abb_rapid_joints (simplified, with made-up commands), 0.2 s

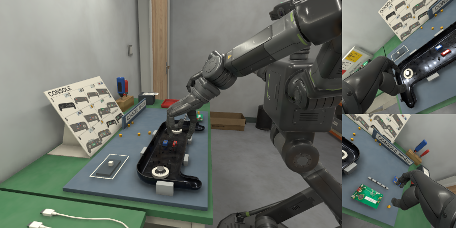R joints 114 79 -99 128 -109 72 -128, 420 -312 167, 1 0 -100, 100 0 1, 40, tips 15 19 124, 24 74 125, 6 74 125, -10 40 66, -22 39 59. L joints -9 130 5 128 79 -35 65, 419 309 167, 0 0 -100, -100 1 0, 25, tips 15 -19 125, 15 -74 126, 7 -44 74, -10 -40 66, -21 -39 60. Torso joints 273. Base. Camera 337 879 428, 18 -93 -32, -98 -19 1
T_ROB_R: MoveAbsJ [113.7,79.2,-99.5,128.3,-109.3,71.9,-127.5], v10, fine, tool0;
T_ROB_R: g_MoveTo 40.0;
T_ROB_R: Set_thumb [15.3,19.2,124.4];
T_ROB_R: Set_index [23.6,74.5,125.2];
T_ROB_R: Set_middle [6.0,74.0,124.9];
T_ROB_R: Set_ring [-10.0,40.1,66.0];
T_ROB_R: Set_little [-21.6,39.3,59.2];
T_ROB_L: MoveAbsJ [-9.1,130.2,5.5,128.3,79.0,-34.9,64.6], v10, fine, tool0;
T_ROB_L: g_MoveTo 24.6;
T_ROB_L: Set_thumb [15.0,-19.4,124.6];
T_ROB_L: Set_index [15.1,-74.5,125.6];
T_ROB_L: Set_middle [6.6,-43.6,74.1];
T_ROB_L: Set_ring [-9.7,-39.9,65.9];
T_ROB_L: Set_little [-21.3,-39.2,59.8];
Set_torso [273.1];
Set_base [0.0,0.0,0.0];

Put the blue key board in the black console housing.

T_ROB_R: MoveAbsJ [113.7,79.3,-99.5,128.4,-109.4,71.8,-127.5], v10, fine, tool0;
T_ROB_R: g_MoveTo 41.7;
T_ROB_R: Set_thumb [15.3,17.2,124.4];
T_ROB_R: Set_index [23.6,76.5,126.2];
T_ROB_R: Set_middle [6.0,73.0,124.9];
T_ROB_R: Set_ring [-10.0,40.1,65.9];
T_ROB_R: Set_little [-21.0,39.5,58.4];
T_ROB_L: g_MoveTo 24.7;
T_ROB_L: Set_thumb [14.8,-19.7,124.8];
T_ROB_L: Set_index [15.1,-75.0,125.7];
T_ROB_L: Set_middle [6.6,-43.5,73.7];
T_ROB_L: Set_ring [-9.8,-40.1,65.3];
T_ROB_L: Set_little [-21.2,-39.2,59.8];
Set_base [0.0,-0.1,0.1];
